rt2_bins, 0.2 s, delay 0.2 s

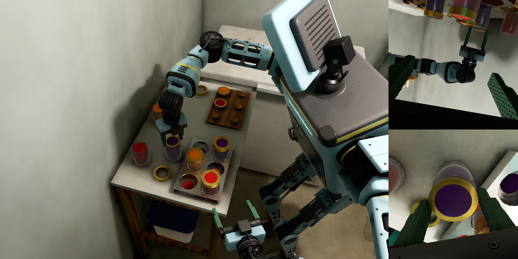R 561 -189 110, 2 -1 -100, -97 -25 -1, 63. L 443 198 193, 2 -98 -20, 100 2 0, 100. Base. Camera 666 602 1054, -16 -65 -74, -97 23 1

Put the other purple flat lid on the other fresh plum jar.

0 128 128 128 128 128 128 113 128 128 128 128 128 128 24 128 128 128
